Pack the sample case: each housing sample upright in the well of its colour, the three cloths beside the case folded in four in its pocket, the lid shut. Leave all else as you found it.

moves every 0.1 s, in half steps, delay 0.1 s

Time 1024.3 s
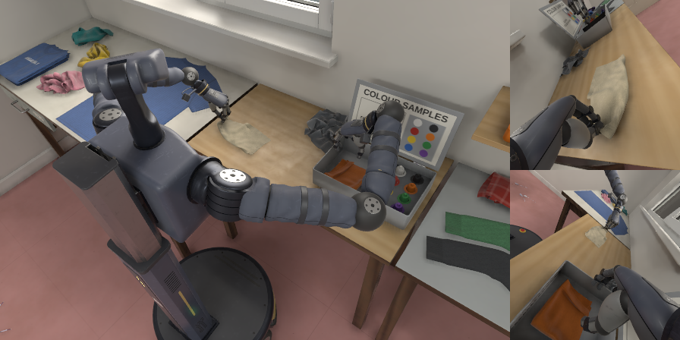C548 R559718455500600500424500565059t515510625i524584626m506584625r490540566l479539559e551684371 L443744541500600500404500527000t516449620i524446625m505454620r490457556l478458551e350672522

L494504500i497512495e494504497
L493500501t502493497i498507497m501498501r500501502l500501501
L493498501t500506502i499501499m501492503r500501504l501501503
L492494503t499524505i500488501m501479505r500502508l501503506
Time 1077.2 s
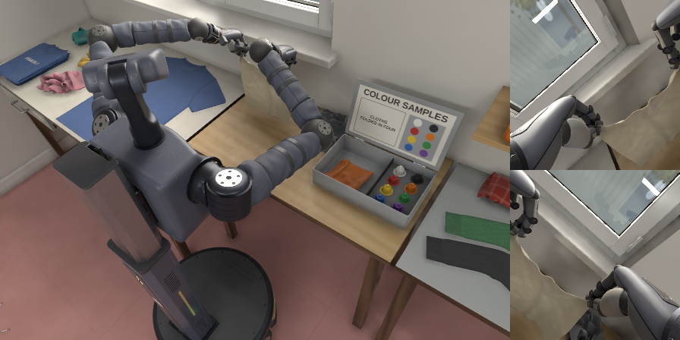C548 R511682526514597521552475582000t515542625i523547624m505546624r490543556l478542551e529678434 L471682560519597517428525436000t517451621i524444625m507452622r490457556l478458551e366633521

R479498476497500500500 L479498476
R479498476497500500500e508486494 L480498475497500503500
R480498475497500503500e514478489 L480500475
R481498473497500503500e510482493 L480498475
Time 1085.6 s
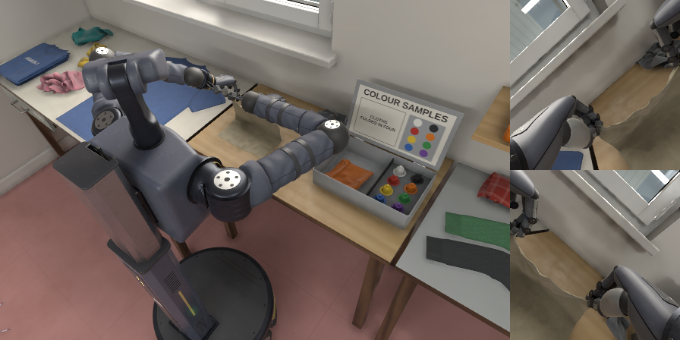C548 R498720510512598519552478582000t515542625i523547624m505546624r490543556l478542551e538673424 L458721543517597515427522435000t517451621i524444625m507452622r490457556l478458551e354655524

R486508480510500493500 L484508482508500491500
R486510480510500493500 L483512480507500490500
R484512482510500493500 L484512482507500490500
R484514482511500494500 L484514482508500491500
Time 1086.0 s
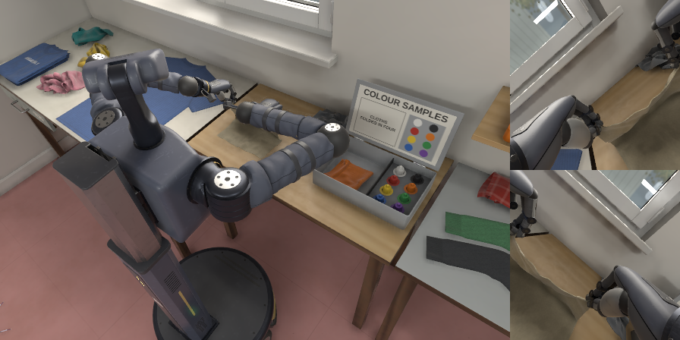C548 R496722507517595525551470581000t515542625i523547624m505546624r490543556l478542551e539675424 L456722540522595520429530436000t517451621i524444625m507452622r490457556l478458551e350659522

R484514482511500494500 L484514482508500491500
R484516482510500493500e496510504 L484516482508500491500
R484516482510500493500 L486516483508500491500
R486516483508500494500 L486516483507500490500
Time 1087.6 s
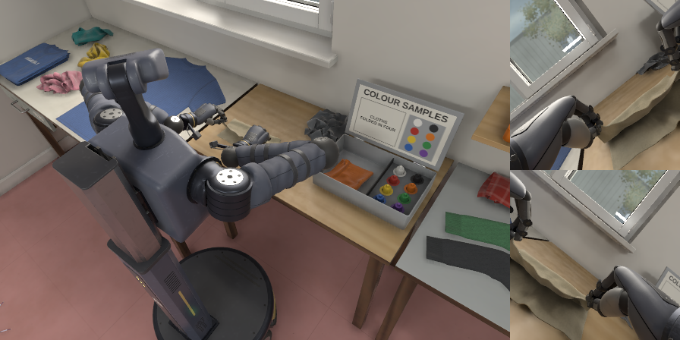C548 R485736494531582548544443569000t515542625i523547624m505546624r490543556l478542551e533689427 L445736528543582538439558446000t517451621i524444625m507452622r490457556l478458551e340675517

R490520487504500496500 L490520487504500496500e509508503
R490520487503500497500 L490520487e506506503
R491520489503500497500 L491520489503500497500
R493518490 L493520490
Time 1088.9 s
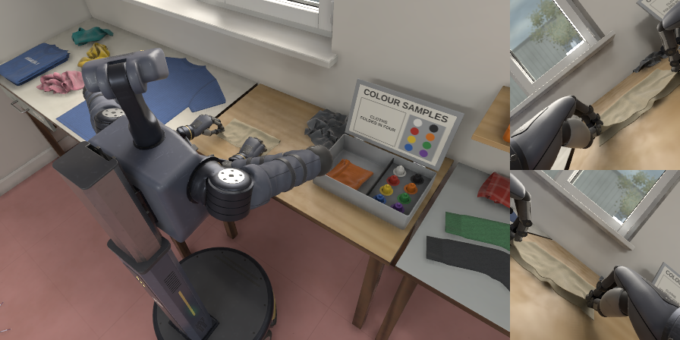C548 R481744490533579551542439567000t515542625i523547624m505546624r490543556l478542551e529697427 L441744523546579541441562447000t517451621i524444625m507452622r490457556l478458551e341679517

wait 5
R499502496499500501500 L499502499499500501500
R497504494497500503500e500498503 L496504499497500503500
R497506492497500503500 L494504497497500503500
R497504492497500503500i496488494 L493504496497500503500t501483491
R499502493497500503500t502522490i498494497m500496496r500499502l500499501 L496502496497500503500t500490495i498510496m499502498r500501502l500501501
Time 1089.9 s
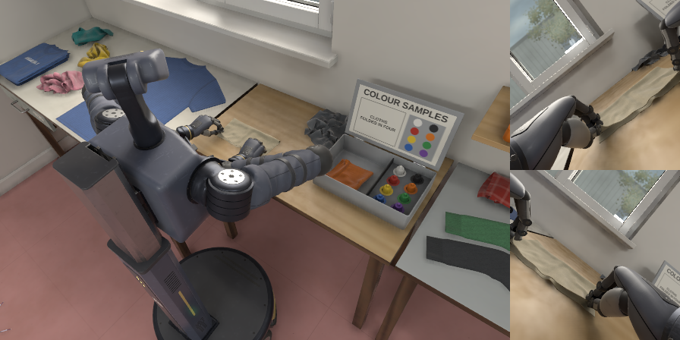C548 R481745488532581550543441568000t515542625i523547624m505546624r490543556l478542551e529697427 L440745523544581539440559446000t517451621i524444625m507452622r490457556l478458551e339679516

R499500496494500503500t501510496i500500499m500501499r500499504l501498506 L497500497496500504500t499503500i499503498m500496501r500503506l501501503
R497500497493500504500t500492499i501511501m501514501r500498508l501498505 L497500497496500507500t498521503i499490500m500482503r500503509l501503506
R496498496490500507500t499496500i500505500m500507501l500499504 L496498496493500510500t498515504i499498500m500489504l501502507
R494496494485500510500t498487500i499512500m501515502r500499505 L494496494487500513500t497527504i499490500m500478504
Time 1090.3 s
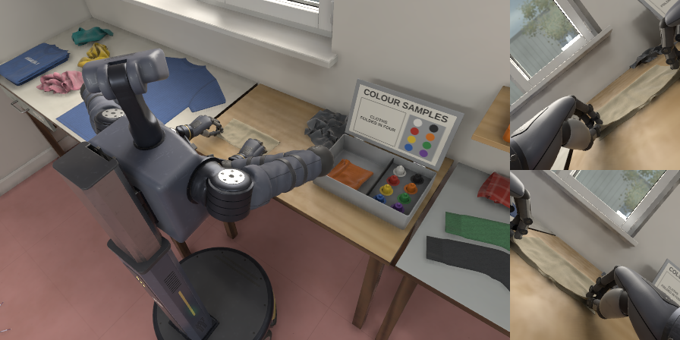C548 R480745487530583547545445570000t516540624i524554626m506553624r490541562l479539556e530697427 L439745522541583537438555445000t518456621i524439625m506446622r490460563l479460555e339678516

R494492492480500511500t499494500i500505499m500505500l500500502 L494492492485500516500t498511502i500497500m500492502r500500502
R494488492480500511500t500489500i500511500m500511500r500500502e510482499 L494490492485500519500t499515500i500489500m500489500l500500501
R497486494482500513500t500497500i500503500m500502500 L494486494485500519500t500507500i500498500m500499500l500500501
R500478497479500513500t500490500i500510500m500509500l500500502 L496478499483500520500t500511499i500491500m500492499
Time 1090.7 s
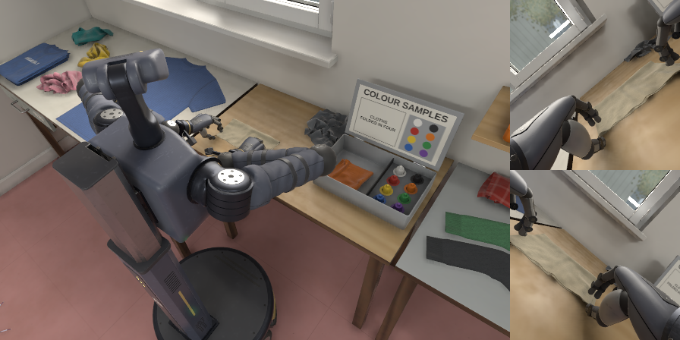C548 R479743485522591535549459577019t515530624i524564625m506564625r490540566l478539558e531695426 L438744520531591528432541439031t515477625i524431625m506430626r490460566l479461559e337675515

R501472499476500516500t500497500i500503500m500503500 L497472500480500520500t500501500i500498500m500498500e497464503
R503466500476500516500t500489500i500511500m500511500 L500466503480500520500t500508500i500489500m500490500
R506466500477500514500t500487500i500512500m500513500 L501466504483500520500m500492500
R503478500486500509500l501500500 L501476501489500514500
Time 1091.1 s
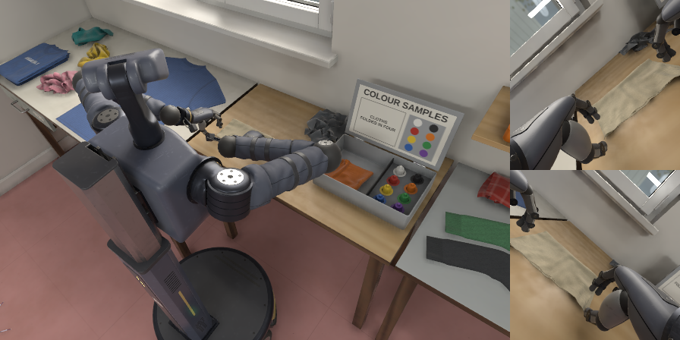C548 R479738484512598519552478582036t515522624i524572625m506572625r490540566l478539559e534690424 L437738520517597515427523435045t515484624i524424625m506423625r490460566l479461560e337668516

Ri500506500m500506500 Li500497500
R500498500
R500498500
hold
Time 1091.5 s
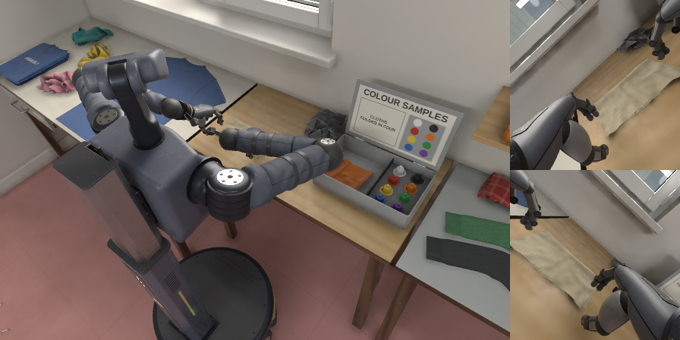C548 R479736484510598514553483583054t515512624i524581625m506581625r490540566l479539559e535688424 L437736520513599512426517435054t515487624i524419625m506419625r490460566l479461560e338666516

hold
R500496500499498501500 L497496500499502501500t500501500
R499492504497492503500i500501500 L494492503497504503500t500502500i500499500m500499500
R500482508496486504500 L490486507496506504500
R499474513493480504500t500499500m500501500 L487480507493508507500t500502500i500497500m500497500
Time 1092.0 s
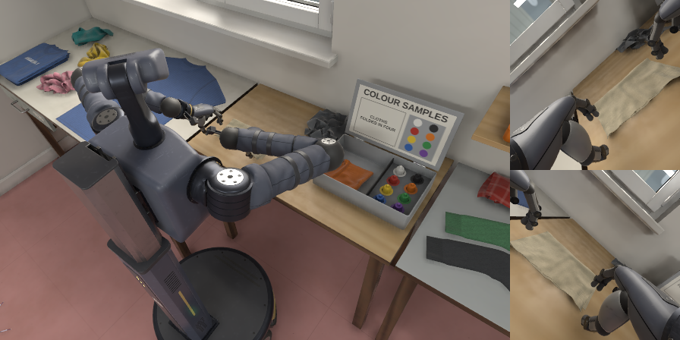C548 R479735485508599514551484585054t515512624i524581625m506581625r490540566l479539559e536687423 L436735520512599511425516435054t515488624i524419625m506419625r490460566l479461560e336665515

R499470516492476506500e520460489 L486476509492510509500i500498500m500498500
R497472520490472507500e517462489 L485474510493512510500t500502500i500497500m500497500
R497478523492470506500 L485478510494510509500
R497484523494468503500i500501500m500501500 L487482507494510506500t500503500i500498500m500498500
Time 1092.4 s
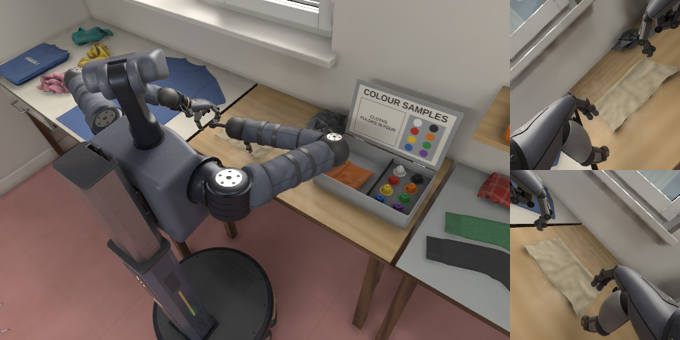C548 R478729488502600508536491593056t515511624i524582625m506582625r490540566l479539559e539680421 L433731522506600505420508440059t515490624i524416625m506416625r490460566l479461560e332663512

R496490524496468501500 L487484507496508504500
R495490526497468500500 L487484507497508503500t500502500i500498500m500498500
R493492527497468500500 L486488506500508503500
R493494527497468500500t500499500 L489488506500508503500t500502500i500498500m500498500
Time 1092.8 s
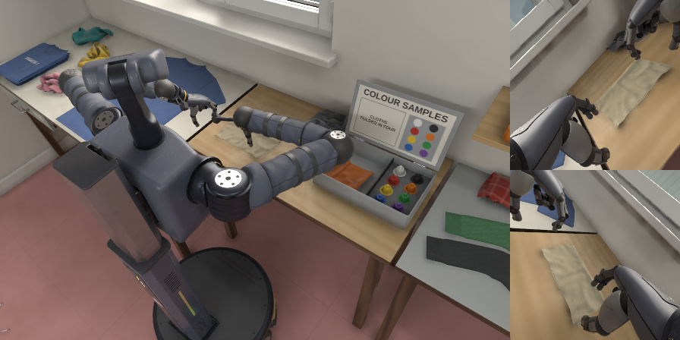C548 R477727493500600505514495599056t515511624i524582625m506583625r490540566l479539559e541677420 L430727523503600502416503445063t515492624i524414625m506414625r490460566l479461560e329663509

R493496527497468500500e500480506 L490490504499506501500
R493496527496468501500 L492490506499508501500t500503500i500498500m500498500
R493496527496468501500 L490490504499508501500
R493496527499468501500i500501500m500501500 L492492503497508503500t500502500i500498500m500498500
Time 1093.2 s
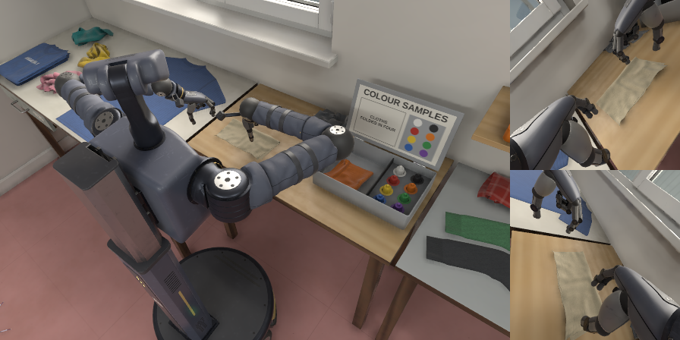C548 R476726499499600502490498599057t515511624i524583625m506583625r490540566l479539559e541673421 L428725524502600501413502450067t515494624i524412625m507412625r490460566l479461560e326664507

R492498526500468500500 L493494501
R493500524500468500500 L494494503499506501500t500502500i500498500m500498500
R493502524500468500500 L494494503500506500500
R493502524500468500500t500499500 L494496503t500502500i500498500m500498500
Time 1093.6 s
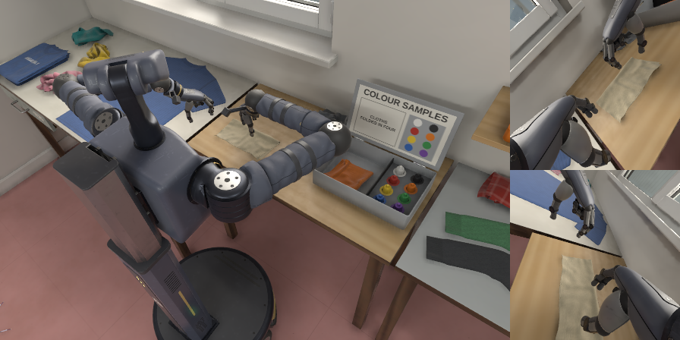C548 R474725504499600500467500594058t515510624i524583625m506584625r490540566l479539559e539672424 L426723525500600500411500455071t515496624i524410625m507410625r490460566l479461560e324664506

R492504523501468501500 L494496503500504500500
R492506523501468501500 L494496503500506500500t500502500i500498500m500498500
R492508523500466500500 L496496501500506500500
R493510521500468500500i500501500m500501500e480508523 L496498501500504500500t500502500i500498500m500498500
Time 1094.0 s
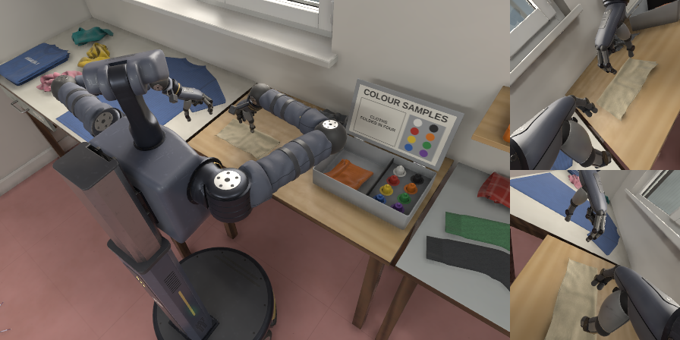C548 R472726509498600500445499584059t515510624i524583625m506584625r490540566l479539559e537673427 L425722526500600500409500458075t515498624i524408626m507408625r490460566l479461560e323665504

R495510520500470500500 L497498500500504500500
R494508517500474500500 L497498500500504500500t500502500
R494506511500482500500
R497504509500490500500
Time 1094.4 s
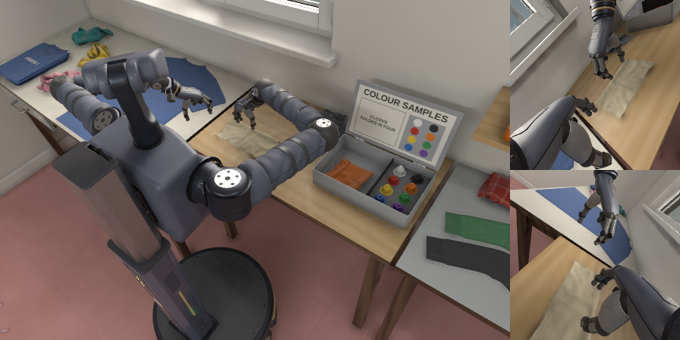C548 R471728513498600499428499570060t515510624i524584625m506584625r490540566l479539559e532676432 L424722526500600500408500461079t515500624i524406626m507406625r490460566l479461560e323664504

L500500500
R500500500501498499500
hold
R501498499500500500500
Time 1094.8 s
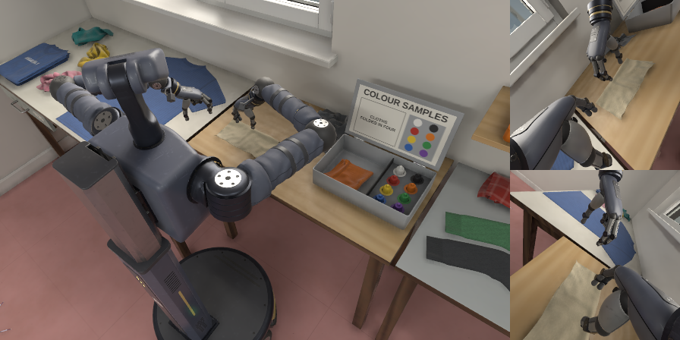C548 R470729515498600499425499566060t515510624i524584625m506584625r490540566l479539559e531677433 L424722526500600500408500461080t514501624i524406626m507406625r490460566l479461560e323664504

hold
R500500500
hold
R500502500
R500506500i500499500m500499500
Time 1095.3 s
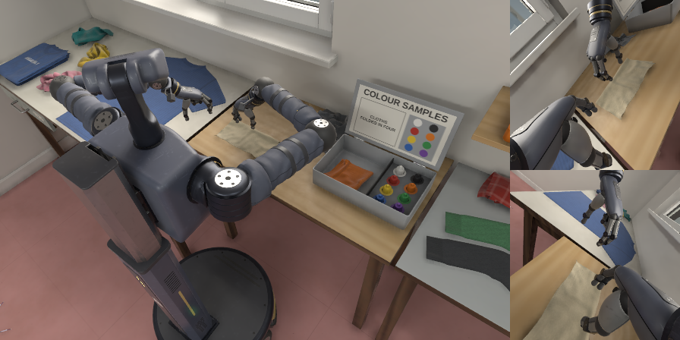C548 R470729515498600499425500566060t515510624i524584625m506584625r490540566l479539559e531677433 L424722526500600500408500461080t514501624i524406626m507406625r490460566l479461560e323664504

R499512499
R499518499t500501500
R499522499m500499500
R499524499
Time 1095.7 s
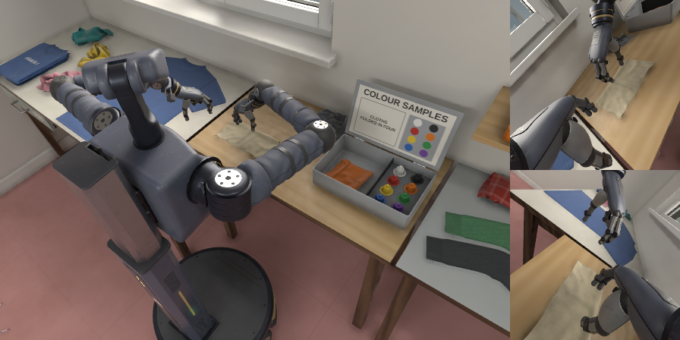C548 R470732514498600499425499566058t515510624i524583625m506584625r490540566l479539559e531679433 L424722526500600500408500461080t514501624i524406626m507406625r490460566l479461560e323664504

R499524499t501506500i500497500m500497500r500500499
R499526499t500502500i500498500m500498500r500499500
R499526499t500506500i500496500m500497500r500500499
R499526499t500499500i500499500m500499500r500500501
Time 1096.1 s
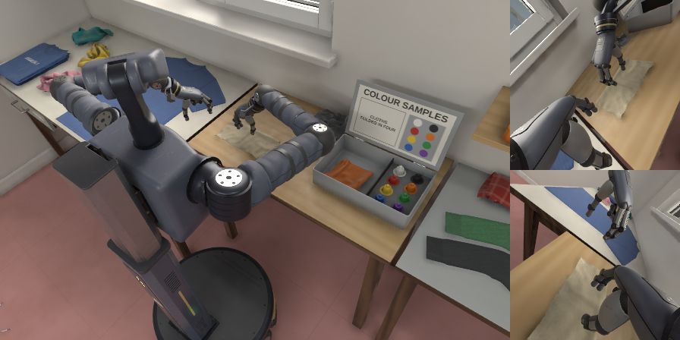C548 R470737514498600499425500566053t515513624i524581625m506581625r490540566l479539559e530681433 L424722526500600500408500461080t514501624i524406626m507406625r490460566l479461560e323664504

R500522500t500499500
R500520500t500498500
R500514500
R499510499
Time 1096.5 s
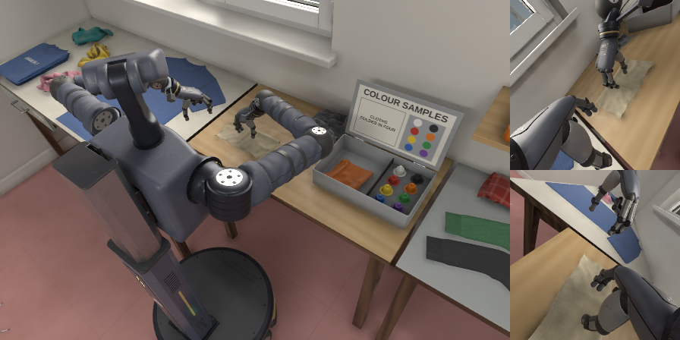C548 R470742514498600499425500566052t515513624i524580625m506580625r490540567l479539559e530684432 L424722526500600500408500461080t514501624i524406626m507406625r490460566l479461560e323664504

R501510499
R501514499
R500516500e499502501
R500516500
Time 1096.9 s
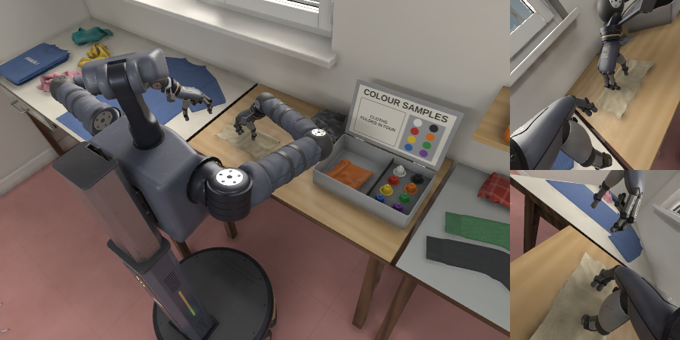C548 R470744514498600499425500566052t515513624i524580625m506580625r490540567l479539559e529686432 L424722526500600500408500461080t514501624i524406626m507406625r490460566l479461560e323664504

R500510500
R500508500
R500504500
hold
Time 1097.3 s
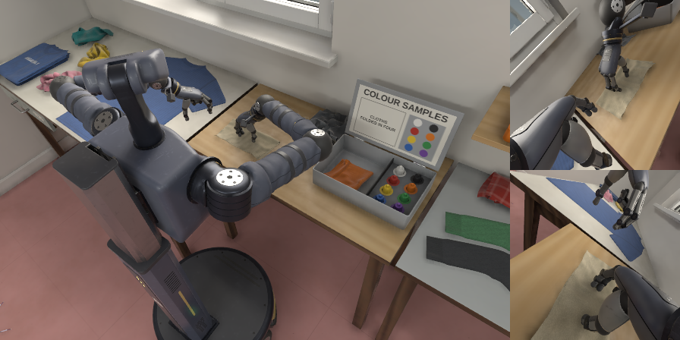C548 R470747514498600499425499566052t515513624i524580625m506580625r490540567l479539559e529686432 L424722526500600500408500461080t514501624i524406626m507406625r490460566l479461560e323665504

R501502499t500501500
Rt500508500i500496500m500496500r500500499
Rt501515498i499493499m500493498r500500497l500500497
R500502500t501520497i499490499m500490498
Ri499491499m500492498r500500497
Rt500506499i500495500m500495500r500500497l501501498
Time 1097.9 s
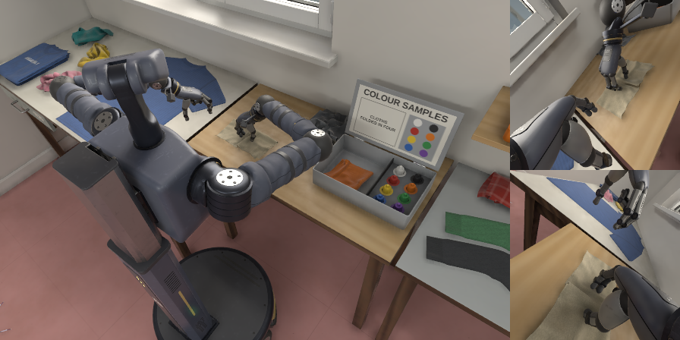C548 R470747514498600499425500566033t516525623i523574625m506574624r490540564l479539557e529686432 L424722526500600500408500461080t514501624i524406626m507406625r490460566l479461560e323665504

Rt500500501i500497500l501500498
Rt500495501i501500500m500500501r500500499l501500499
Rt499491502i501504501m500504502r500500502l500500502
Rt499488502i501506501m500506502r500501504l500500503
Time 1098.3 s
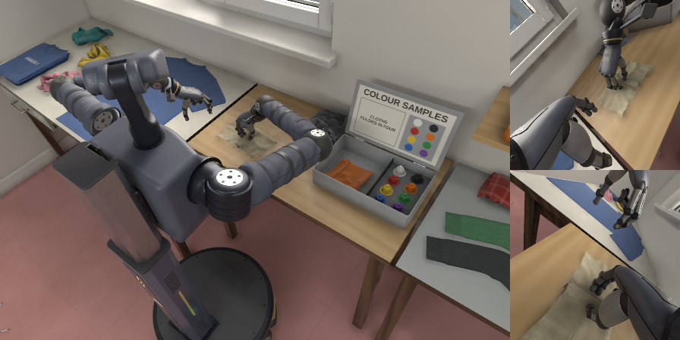C548 R470747514498600499425499566023t516531623i523569624m506569624r490540562l479540555e529686432 L424722526500600500408500461080t514501624i524406626m507406625r490460566l479461560e323665504

Rt499489502i500506501l500500503
Rt500491501m500505501r500500502
Rt500493500m500503500l500500502
Rm500503500
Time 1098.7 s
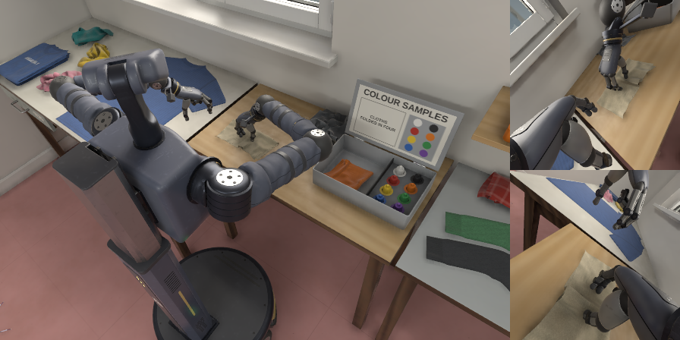C548 R470746514498600499425499566040t515520625i524575626m506574625r490541565l479540558e529686432 L424722526500600500408500461080t514501624i524406626m507406625r490460566l479461560e323665504

Rt500498500i500498500m500500499
Rt500506500m500498500
Rt501514498i500494499m500494499r500500498l500500498
Rt502522496i499491498m500491498r500500497
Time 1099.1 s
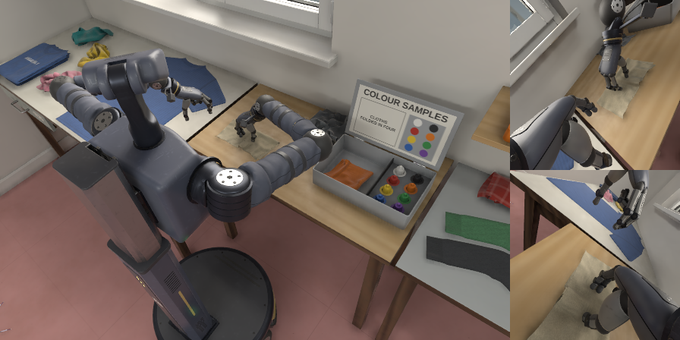C548 R470747514498600499425500566043t515517624i524574626m506575625r491540566l479540560e529686432 L424722526500600500408500461080t514501624i524406626m507406625r490460566l479461560e323665504

Rt502522495i499490498m500490498l501500497
Rt501513497i499493499r500500497
Rt500504500i500496500r500500497l501500498
Rt499497502m500499501l500500498
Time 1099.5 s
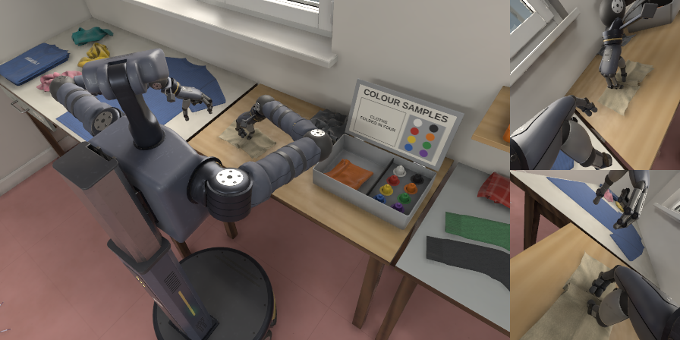C548 R470747514498600499425500566010t517540620i523564624m506565623r491540563l479540557e529687432 L424722526500600500408500461080t514501624i524406626m507406625r490460566l479461560e323665504

Rt499495502i501500501
Rt499494502i500501501m500501501r499500500
Rt499491502i500503501m500503501r499500502l500500502
Rt499490502i500505501m500504501
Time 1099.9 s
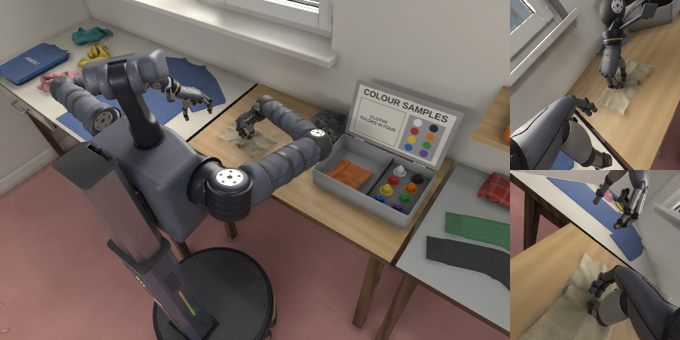C548 R470747514498600499425499566012t516536622i523563625m506564624r491540560l479540555e529686432 L424722526500600500408500461080t514501624i524406626m507406625r490460566l479461560e323665504

Rt499490502i501505501r500500502
Rt500492502r500500502l500500502
Rt500495501i501501500m500499500r500500502
Rr500500502l500500502
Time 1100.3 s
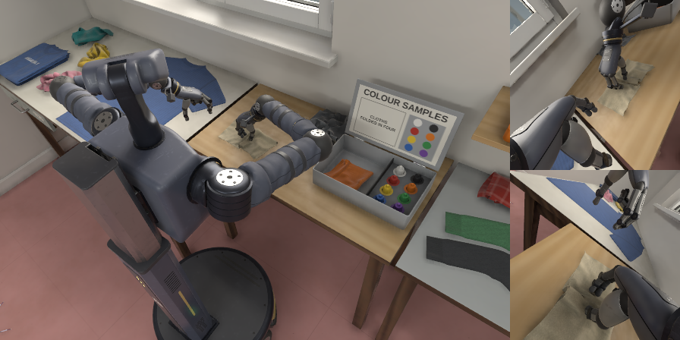C548 R470747514498600499425499566025t515527624i524567625m506567625r490540563l479540557e529686432 L424722526500600500408500461080t514501624i524406626m507406625r490460566l479461560e323665504

Rt500501500i500497500m500497500r500500502
Rt501508498i499496499
R501500499t501516496i499493498m500495498r500501498l501500498
Rt502522493i499490497m500492497r500500497
Rt501516495i499493498m500494497
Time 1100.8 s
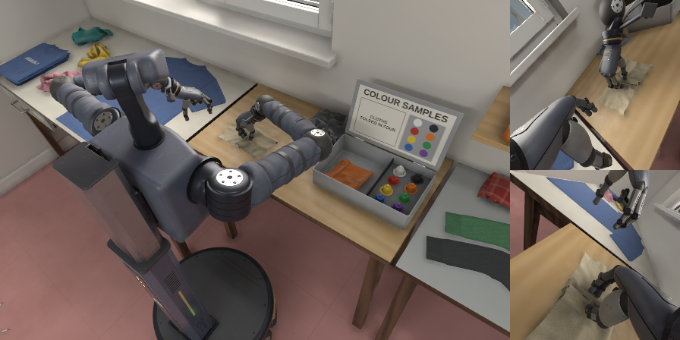C548 R470747514498600499425500566016t516533623i523564624m506564624r490540565l479540559e529686432 L424722526500600500408500461080t514501624i524406626m507406625r490460566l479461560e323665504

Rt501509497i499495499m500496499r500500497l501500498
Rm500497500r500500497l500500498
Rt500504499m500498500l500500498
Rt500501500i500497500m500499500r500500497l500500498
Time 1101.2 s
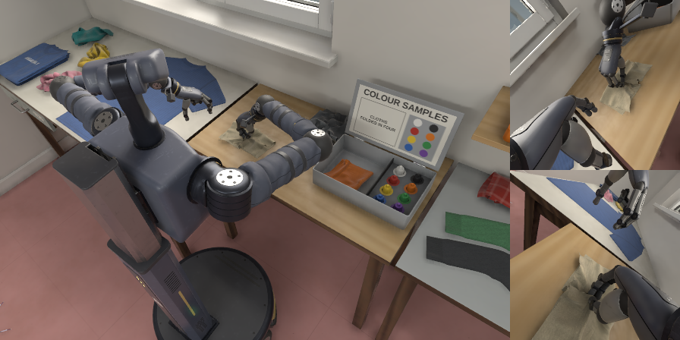C548 R470747514498600499425500566000t516545620i523559624m506558623r490540561l479540556e529686432 L424722526500600500408500461080t514501624i524406626m507406625r490460566l479461560e323665504

Rt499498501i500498500m500500501l500501498
Rt499496502i501499500m500501501r500501497l500501498
Rt499495502i501500500m500502501l500501498
Rt499495502i500501501r500502500l500500499
Ri500502501m500502501r500501502l500500501
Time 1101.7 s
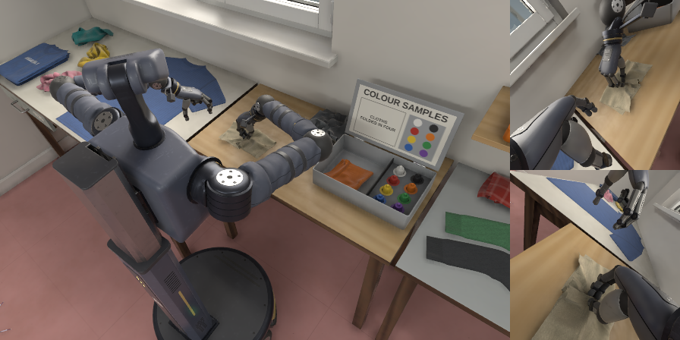C548 R470747514498600499425500566002t516541622i523558624m506559624r490541558l478541553e529686432 L424722526500600500408500461080t514501624i524406626m507406625r490460566l479461560e323665504

Rt500497502r500500503l501499502
Rt500497501r500500503l501499503
Rr500500503l501499503
R500500500
